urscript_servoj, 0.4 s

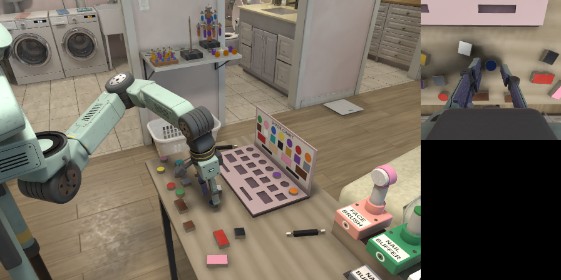R joints -37 106 78 124 78 88 104, 598 -189 888, 14 -4 -99, -22 -97 0, 40. Torso joints 588. Base. Camera 202 -755 1492, 49 70 -52, 81 -59 -3
servoj([-0.6452, 1.8583, 1.3594, 2.1592, 1.3579, 1.5422, 1.8195])
rq_move(170)
set_torso([0.588])
set_base([0.000, 0.000, 0.0000])

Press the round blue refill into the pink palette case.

servoj([-0.6440, 1.8531, 1.3679, 2.1609, 1.3629, 1.5382, 1.8186])
